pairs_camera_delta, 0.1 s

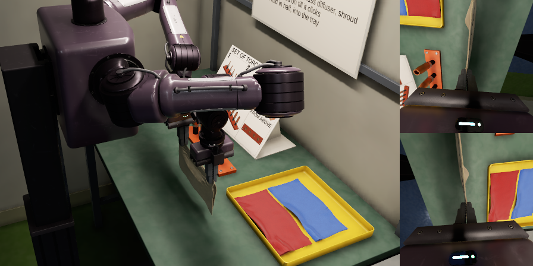R 33 126 1271, 1 83 56, 91 -24 34, 2. L -52 26 1421, 1 83 56, -90 24 -35, 2. Base. Camera 970, 3 -84 -54

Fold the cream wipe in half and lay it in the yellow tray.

R: position x=+23 y=+16 z=-25 rotation rx=+0.2 ry=+0.5 rz=-0.7 grip=-1 | L: position x=+24 y=+16 z=-25 rotation rx=+0.1 ry=+0.4 rz=-0.6 grip=-1 | base forward=+0 left=+0 turn_left=+0.0
